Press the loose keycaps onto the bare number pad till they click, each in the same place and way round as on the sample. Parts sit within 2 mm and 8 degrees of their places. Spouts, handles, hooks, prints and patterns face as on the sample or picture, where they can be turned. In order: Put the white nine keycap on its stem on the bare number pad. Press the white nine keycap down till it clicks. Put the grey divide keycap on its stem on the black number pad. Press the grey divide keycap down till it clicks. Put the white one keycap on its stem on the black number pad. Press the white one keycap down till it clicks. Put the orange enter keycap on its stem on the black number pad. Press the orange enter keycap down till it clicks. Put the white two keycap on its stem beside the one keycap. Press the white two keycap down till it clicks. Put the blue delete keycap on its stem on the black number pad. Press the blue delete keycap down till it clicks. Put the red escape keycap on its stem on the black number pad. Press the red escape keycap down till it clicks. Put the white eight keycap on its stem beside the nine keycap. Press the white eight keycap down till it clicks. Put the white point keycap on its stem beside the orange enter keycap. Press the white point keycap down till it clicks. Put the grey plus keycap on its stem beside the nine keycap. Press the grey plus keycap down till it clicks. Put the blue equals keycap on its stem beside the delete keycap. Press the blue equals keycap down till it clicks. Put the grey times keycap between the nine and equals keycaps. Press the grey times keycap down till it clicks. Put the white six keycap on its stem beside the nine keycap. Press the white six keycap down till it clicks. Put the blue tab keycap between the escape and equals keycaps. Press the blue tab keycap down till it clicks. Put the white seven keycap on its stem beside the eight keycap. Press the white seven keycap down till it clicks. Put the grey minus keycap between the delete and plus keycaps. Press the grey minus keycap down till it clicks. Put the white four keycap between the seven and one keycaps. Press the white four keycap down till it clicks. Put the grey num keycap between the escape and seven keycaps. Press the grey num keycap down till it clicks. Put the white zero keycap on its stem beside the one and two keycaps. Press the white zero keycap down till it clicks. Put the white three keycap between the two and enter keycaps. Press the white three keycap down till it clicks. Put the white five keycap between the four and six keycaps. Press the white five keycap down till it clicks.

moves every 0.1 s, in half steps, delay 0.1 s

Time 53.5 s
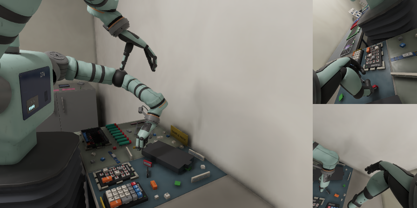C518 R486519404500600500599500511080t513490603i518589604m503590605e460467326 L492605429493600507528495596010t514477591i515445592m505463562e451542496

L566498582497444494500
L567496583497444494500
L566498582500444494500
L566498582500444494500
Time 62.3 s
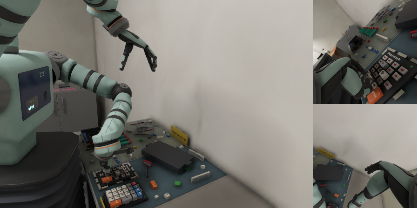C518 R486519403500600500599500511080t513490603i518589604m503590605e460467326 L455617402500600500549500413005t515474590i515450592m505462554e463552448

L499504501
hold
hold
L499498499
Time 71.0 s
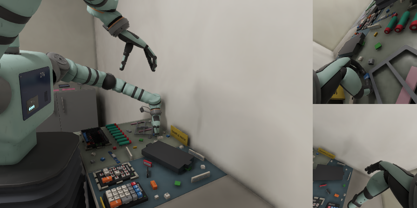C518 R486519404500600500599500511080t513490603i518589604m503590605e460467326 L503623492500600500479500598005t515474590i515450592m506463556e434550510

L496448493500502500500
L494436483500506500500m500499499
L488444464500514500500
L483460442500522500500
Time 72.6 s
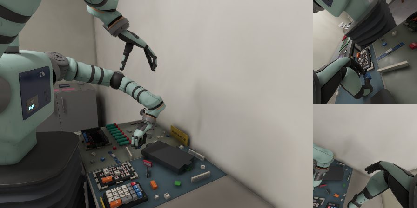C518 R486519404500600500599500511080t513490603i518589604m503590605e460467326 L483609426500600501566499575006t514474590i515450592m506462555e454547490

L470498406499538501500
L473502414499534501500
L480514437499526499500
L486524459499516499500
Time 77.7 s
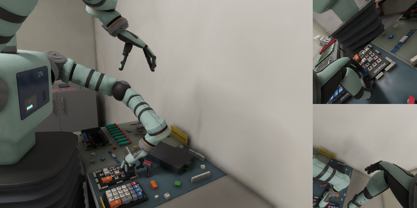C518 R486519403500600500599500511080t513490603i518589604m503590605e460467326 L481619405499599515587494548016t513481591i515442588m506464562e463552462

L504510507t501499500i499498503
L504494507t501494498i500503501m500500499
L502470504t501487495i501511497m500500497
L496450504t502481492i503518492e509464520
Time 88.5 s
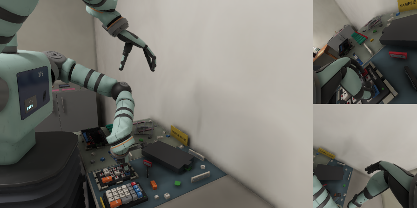C518 R486519404500600500599500511080t513490603i518589604m503590605e460467326 L472619410516599501548493412016t513481590i515441588m506464562e463552454

L501508496i499499504
L503492497t501491497i500505501m500500499
L501468499t501485494i502513496m500500497e505484513
L500448503t502480491i504518491
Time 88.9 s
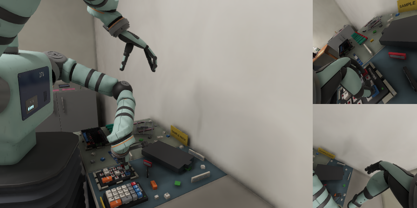C518 R487519403500600500599500511080t513490603i518589604m503590605e460467326 L473616410516599500548493412006t515473588i515446589m506464561e464550455

L503450517497498500500t501487495i502512495m500500497
L511466532499494501500t499512505i497491506m500500503
L524482556500490503500t499514505i497489506
L535494577500488506500
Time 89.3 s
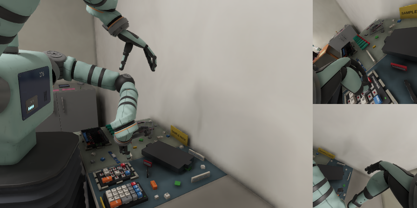C518 R486518403500600500599500511080t513490603i518589604m503590605e460467326 L476609417515599500551492415005t515473589i515447590m506464561e466543463

L542498589500486508500i499496501
L545498592502486507500t500502501
L544498594500486506500
L542496595500484506500e477508553
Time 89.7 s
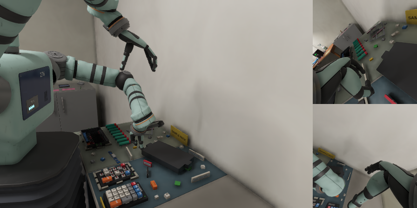C518 R487519403500600500599500511080t513490603i518589604m503590605e460467326 L485609435510600501560495420012t514478590i514443591m506464562e463542474

L544496594500486506500
L544498594499486507500e487496532
L542500592499486507500e492490523
L542502587500486506500
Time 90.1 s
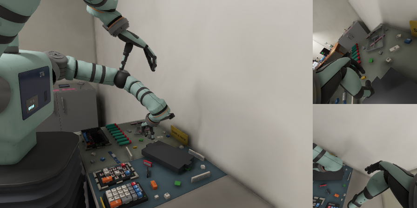C518 R486519404500600500599500511080t513490603i518589604m503590605e460467326 L496609459503600500570498428012t514478591i514443591m506464562e458542485

L536514575502488504500
L527530559500492503500
L515542534500496500500
L505546513501498499500
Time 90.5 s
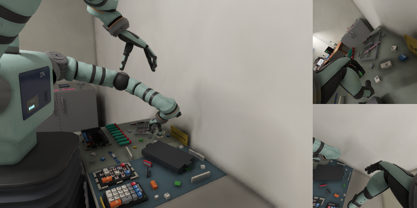C518 R486519404500600500599500511080t513490603i518589604m503590605e460467326 L502614472500600499575500433012t514478591i514443591m506464562e457545485

L500540500
L497530497
L497516497
L499506499
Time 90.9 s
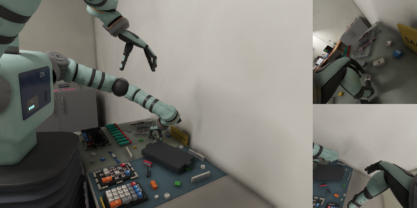C518 R486519403500600500599500511080t513490603i518589604m503590605e460467326 L503623473500600500575500434012t514478591i514443591m506464562e456553481

hold
hold
L497496497
hold
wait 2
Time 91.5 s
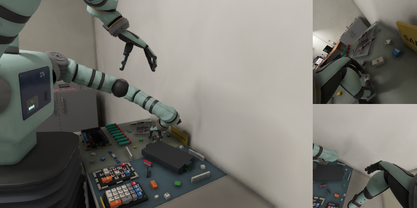C518 R486519403500600500599500511080t513490603i518589604m503590605e460467326 L503623472500600500575500434012t514478591i514443591m506464562e456553481

hold
L497496497
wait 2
L500496500t500497500i500502500
L500496500500498500500t500495500i500505500
hold
Li500505500
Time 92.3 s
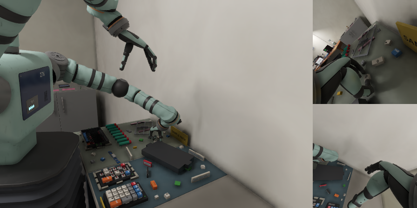C518 R486519403500600500599500511080t513490603i518589604m503590605e460467326 L503623472500600500575500434007t514474591i515447591m506464562e457553481

Li500505500
Lt500499500i500505500
Lt500502499i500501499
L499498499t500499498i500502498m500500498
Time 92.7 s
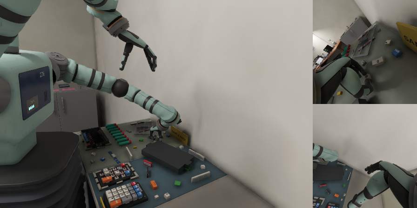C518 R486519403500600500599500511080t513490603i518589604m503590605e460467326 L503623473500600500575500434005t514474591i515450592m506464562e457553481

Lm500500497
Lt501497499i501503499
Lm500500497
L497494500m500500497
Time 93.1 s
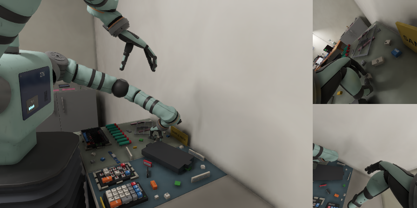C518 R486519403500600500599500511080t513490603i518589604m503590605e460467326 L503623472500600500575500434005t515474590i515450591m506464560e457553480

L497484500t500497499i500504499
L499470499t500496499m500500497
L496452496
L491438489500502500500
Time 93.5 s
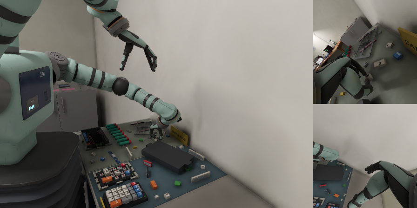C518 R486519404500600500599500511080t513490603i518589604m503590605e460467326 L503617472500600500575500434005t515474590i515451592m506463556e457549483

L482444472500504500500i501504498m500499498
L472460454500506500500
L460478435499508501500
L452490419499510501500
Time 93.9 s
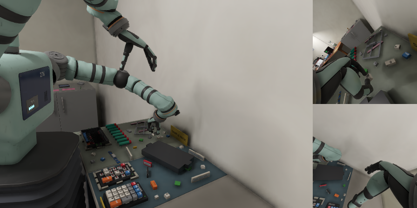C518 R486519404500600500599500511080t513490603i518589604m503590605e460467326 L497609463501600500572499431005t515474590i515451592m506462554e458542486

L448494412501512501500
L447496411500514503500
L447498411499514501500
L445500410499512501500
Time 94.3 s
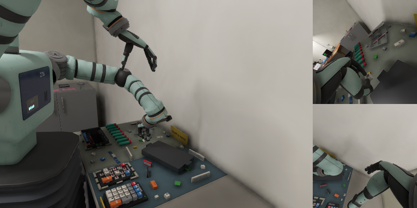C518 R486519403500600500599500511080t513490603i518589604m503590605e460467326 L486608444500600500565500424005t515474590i516451592m506462554e461540480

L445498410499512501500
L447498411500512500500
L447498411500512500500
L447498414499512501500
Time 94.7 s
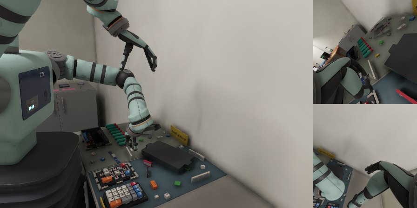C518 R486519403500600500599500511080t513490603i518589604m503590605e460467326 L475609427501600501558500419005t515474590i516451592m506462554e465540471

L450500419499512501500
L455504428499510501500e503518439
L467514447499508499500
L478522468499504499500
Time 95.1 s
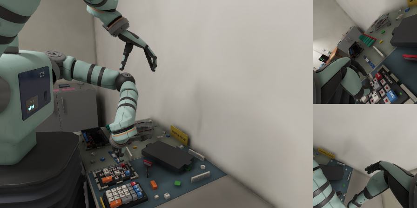C518 R486519403500600500599500511080t513490603i518589604m503590605e460467326 L465610410500600501551501414005t515474590i516451592m506462554e467542456

L488524486499502501500
L496520496
L499512501
L499506501
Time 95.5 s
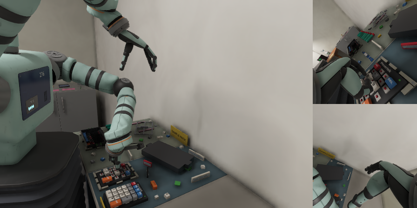C518 R486519403500600500599500511080t513490603i518589604m503590605e460467326 L463615407500600500549500413005t515474590i516451592m506462554e465547451

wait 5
L499498501
hold
L499498501
hold
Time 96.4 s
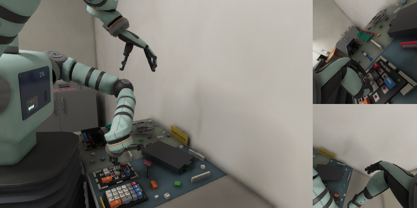C518 R486519403500600500599500511080t513490603i518589604m503590605e460467326 L463616407500600500549500413005t515474590i516451592m506462554e465548452

hold
L496500499500494500500
L491502497500490500500
L493504499
L497506500
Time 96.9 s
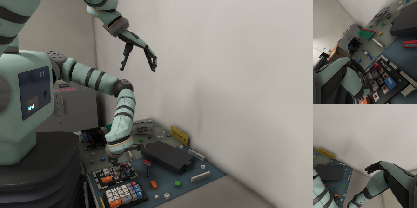C518 R486519403500600500599500511080t513490603i518589604m503590605e460467326 L463617406500600500553500415005t515474590i516451592m506462554e465549452

L497506500
hold
hold
hold
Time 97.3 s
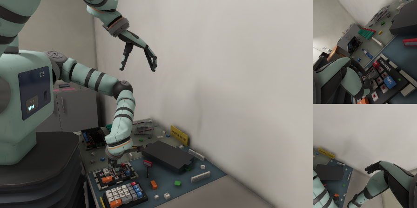C518 R486519403500600500599500511080t513490603i518589604m503590605e460467326 L462618406500600500553500415005t515474591i516451592m506462554e464550452

L499498501500500497500t500498499i500502499
L499498501500500494500t500500499i500501500
Lt500501500i500499500
L497496500t500502500i500498500
L499492499t500503500i500497500
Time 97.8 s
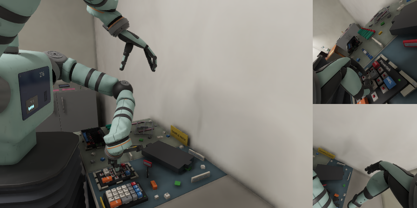C518 R486519403500600500599500511080t513490603i518589604m503590605e460467326 L463618406502600500553499415006t514475590i515451592m506462554e464550452

L499486499501500499500t500507501i499491500m500501503
L503488494501500496500i499491500m500501506
L508494488500500492500t500503500m500501506
L514496483500500486500i499497500m499500505
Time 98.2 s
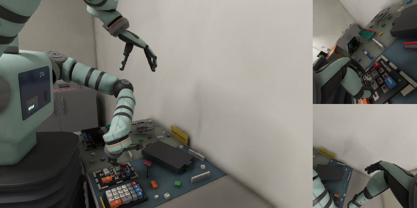C518 R486519403500600500599500511080t513490603i518589604m503590605e460467326 L463617406503600501553499415015t514481591i515443592m506463557e465548451

L515498481502500483500
L510500487502500486500m500500502
L504504493500502492500
L500510497m500500501
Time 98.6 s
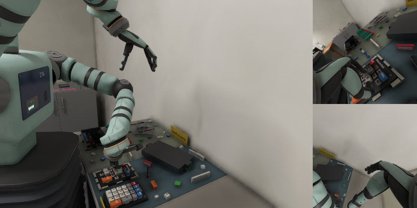C518 R486519403500600500599500511080t513490603i518589604m503590605e460467326 L466617402514599502553494415017t514481591i514440592m505464562e465548447

L497514500499500499500
L499516499
L499520499499500499500
L500520497i499498503
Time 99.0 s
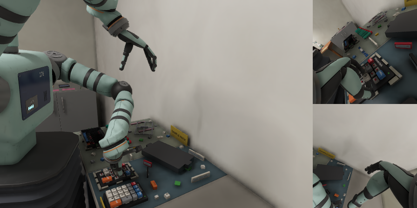C518 R486518403500600500599500511080t513490603i518589604m503590605e460467326 L467619402515599501552493415016t514481591i515442588m505464562e464550446

L501520499497500497500i499497505
Li498497507
Li498496508
hold
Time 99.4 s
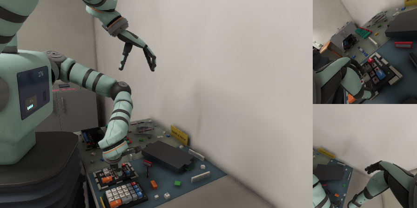C518 R486519403500600500599500511080t513490603i518589604m503590605e460467326 L467619402516599501552493415015t514481591i515442586m505464562e464550446

Li498495509
L501516496i498494510
L501506496i497493510
L501490499
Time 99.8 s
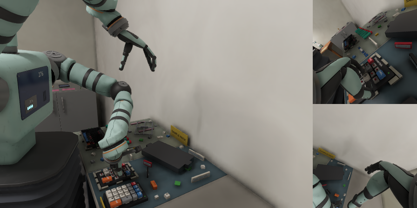C518 R486519403500600500599500511080t513490603i518589604m503590605e460467326 L467618402516599502552493415016t514481591i514442591m505464562e464549446

L500462500
L497434500497498500500e515454514
L497422500496490504500i501502497
L497430500495480509500i501504495
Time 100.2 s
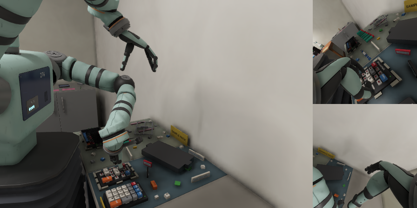C518 R487519403500600500599500511080t513490603i518589604m503590605e460467326 L467609401515599500553492416019t514481590i513436597m505464562e467543448

L499446501492468514500
L500462503488456522500
L503472506484448523500i500501499
L502478507479446522500
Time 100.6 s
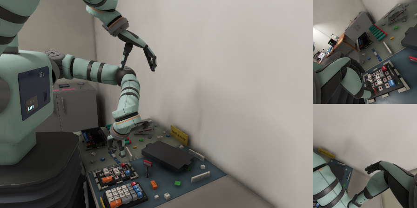C518 R486518403500600500599500511080t513490603i518589604m503590605e460467326 L467598401504600495575494435017t514481590i514440592m505464562e468535453

L500480506476446519500
L497480506476448516500
L496484504479456513500
L497488503483466509500
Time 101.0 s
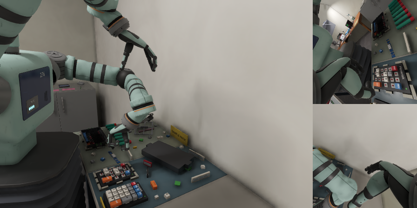C518 R486519403500600500599500511080t513490603i518589604m503590605e460467326 L467594402495597477596498471016t514481590i514440592m505464562e466539467

L499492501489478506500
L497494500494488503500
hold
hold
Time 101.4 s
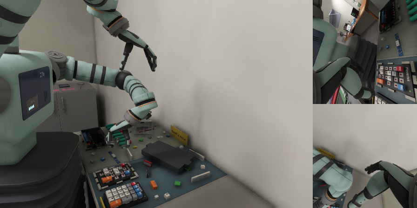C518 R486519403500600500599500511080t513490603i518589604m503590605e460467326 L467592402496595470599500486016t514481590i514440592m505464562e463542475

hold
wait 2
L504500507501490499500
L518508522508466497500e484518532
L534518549515432495500e465530560
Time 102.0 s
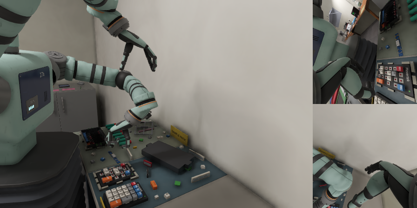C518 R486519403500600500599500511080t513490603i518589604m503590605e460467326 L468593403497595470599500489016t514481590i514440592m505464562e463542475

L550526578520398494500e445532588
L563534611523370497500e422530608
L565536644521350498500e400524617
L560528672520340497500e379508617
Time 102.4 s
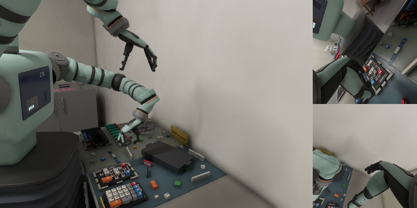C518 R486519403500600500599500511080t513490603i518589604m503590605e460467326 L481600424516599494571493570016t514481590i514440592m505464562e444550501

L551512691513340493500e369486607
L537492694505352483500e368468590
L522474680501372476500e376456570
L511458651498400473500e397448548
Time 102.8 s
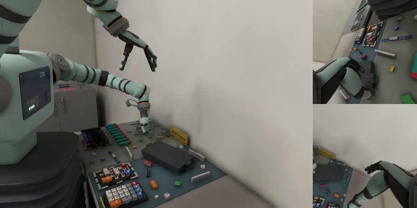C518 R486519404500600500599500511080t513490603i518589604m503590605e460467326 L491602462513597518474485596016t514481590i514440592m505464562e422546518

L503452613496430475500
L499458574495454479500
L498474537498476487500
L497488511500492494500
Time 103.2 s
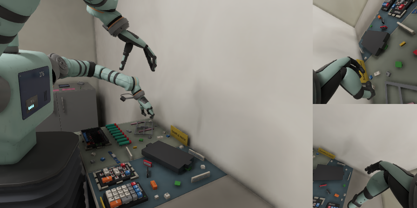C518 R486519404500600500599500511080t513490603i518589604m503590605e460467326 L493593490518595524423499563016t514481590i514440592m505464562e403534526

hold
hold
hold
hold
hold
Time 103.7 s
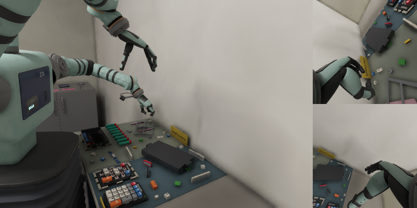C518 R486519404500600500599500511080t513490603i518589604m503590605e460467326 L493593491519595524422500562016t514481590i514440592m505464562e402534526

L498496496
hold
L498496496
hold
hold
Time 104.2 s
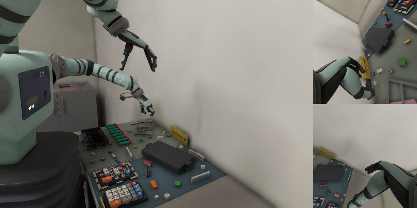C518 R486519404500600500599500511080t513490603i518589604m503590605e460467326 L493592490519595524422500562016t514481590i514440592m505464562e402534526

L503498500
L509502503t500497499i501503499m500500499
L527512509t500499500i500501500m500499500
L547524517t500497499i501503499m500500499
L566540524t500500501i500499500m500500501
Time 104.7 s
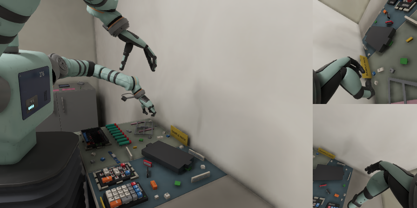C518 R486519404500600500599500511080t513490603i518589604m503590605e460467326 L498595492519595524422500562014t514479590i514442591m505463562e407539524

L574552526
L566566524
L551576518
L530572512
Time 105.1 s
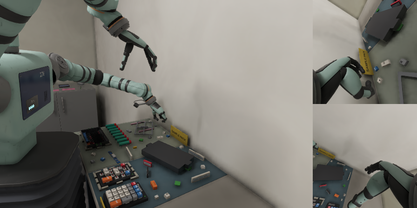C518 R487519404500600500599500511080t513490603i518589604m503590605e460467326 L513609498519595523422500562014t514479591i514441591m505463563e419552517

L513560504
L503544500
L499530499
L499516499
